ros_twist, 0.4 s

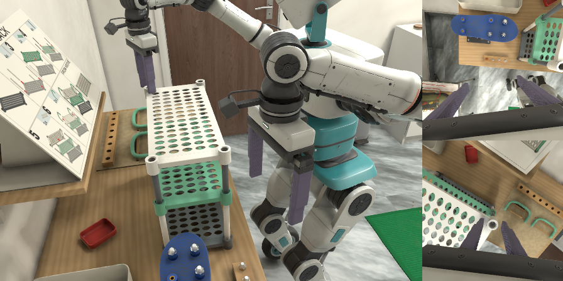R 532 -188 339, 1 0 -100, 17 -98 0, 46. L 439 400 345, 0 0 -100, 0 -100 0, 128. Base. Camera 709 802 786, -29 -78 -56, -92 39 -5

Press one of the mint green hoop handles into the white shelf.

right_twist: {linear: {x: -0.006, y: -0.025, z: 0.080}, angular: {x: 0.00, y: 0.00, z: -0.11}}
right_gripper: {position: 0.046}
left_twist: {linear: {x: 0.000, y: 0.000, z: 0.000}, angular: {x: 0.00, y: 0.00, z: 0.00}}
left_gripper: {position: 0.128}
cmd_vel: {linear: {x: 0.000, y: 0.000}, angular: {z: 0.000}}
